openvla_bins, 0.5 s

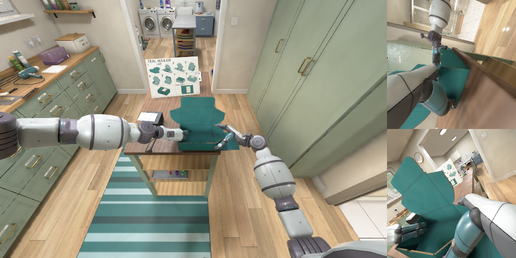R 125 47 852, -92 28 27, -2 -72 69, 119, tips 22 -25 146, 30 141 147, 5 141 148. L -87 33 877, 14 -4 99, -99 -1 14, 5, tips 22 -48 152, 30 -73 153, 6 -74 154. Base. Head 0 47. Camera 1546, 0 -68 -73

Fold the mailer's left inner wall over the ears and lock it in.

128 128 128 128 128 128 255 128 128 128 128 128 128 128 128 128 127 132 133 141 128 127 0 128 131 129 128 126 129 128 128 129 128 128 128 128 128
